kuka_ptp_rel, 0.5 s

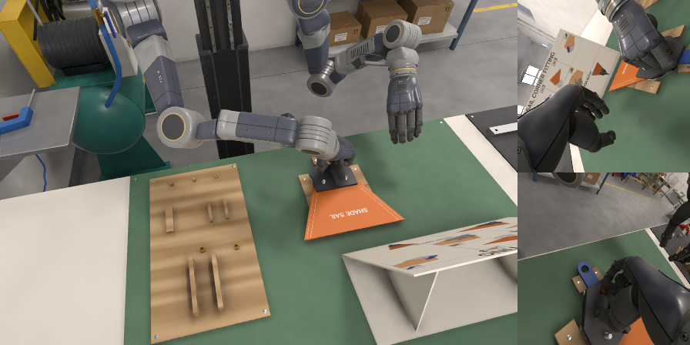R joints -18 60 -56 54 79 -78 -62, 397 204 11, 0 -1 -100, -50 86 -1, 3, tips 18 34 106, 21 62 108, 6 43 73, -10 40 65, -22 39 58. L joints 89 21 -43 120 54 -92 -56, 400 377 96, 33 18 -93, -83 52 -20, 30, tips 15 -24 125, 21 -69 126, 4 -69 125, -12 -70 122, -27 -72 109. Torso joints 625. Base. Camera 909 -79 699, -61 11 -78, 22 98 -3

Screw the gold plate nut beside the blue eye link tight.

R: PTP_REL {A1 2.02, A2 -1.07, A3 -1.41, A4 3.67, A5 -1.14, A6 2.53, A7 5.49}
R: GRIP(0.0)
R: SET_thumb({thumb_x 0.8, thumb_y 9.8, thumb_z -5.7})
R: SET_index({index_x 1.1, index_y -9.6, index_z -5.4})
R: SET_middle({middle_x 0.1, middle_y 0.0, middle_z -6.3})
R: SET_ring({ring_x 0.1, ring_y 0.1, ring_z -6.0})
R: SET_little({little_x 0.5, little_y 1.0, little_z -5.3})
L: PTP_REL {A1 0.06, A2 -0.20, A3 -0.06, A4 0.24, A5 -0.13, A6 -0.06, A7 -0.01}
L: GRIP(29.8)
